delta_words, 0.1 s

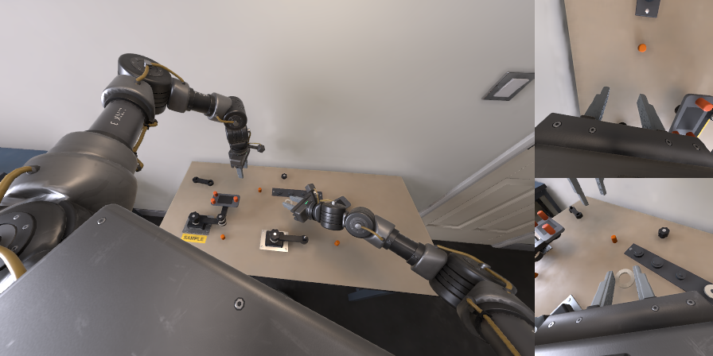R 90 634 379, -56 58 59, 72 -1 69, 33. L -108 602 519, 0 100 0, -23 0 -97, 49. Head 25 52. Camera 706, 0 78 62, 100 0 0

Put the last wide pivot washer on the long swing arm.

R right 17 up 14 near 53 tipaway 0 close 6 L right 0
